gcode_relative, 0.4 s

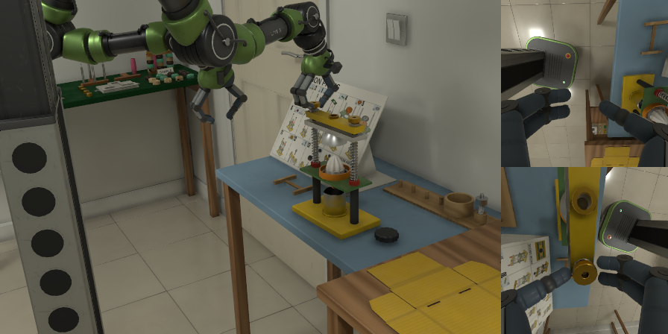R 546 145 286, -13 -6 -99, -90 -41 15, 31, tips 0 -25 129, 12 23 130, -12 24 130. L 302 156 282, 0 0 -100, 99 13 0, 34, tips 0 27 130, 12 -25 131, -12 -25 131. Base. Camera 59 -1288 732, 20 91 -37, 97 -24 -7

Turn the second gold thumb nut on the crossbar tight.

T1 G91 G1 X0.3 Y-0.2 Z-0.3 A0.0 B0.0 C-2.2 S21.9
T1 M100 (thumb) 0.0 1.2 0.8
T1 M100 (index) 0.0 -5.8 0.2
T1 M100 (middle) 0.0 -6.5 0.1
T2 G91 G1 X0.3 Y0.2 Z-0.1 A0.0 B0.0 C0.0 S34.1
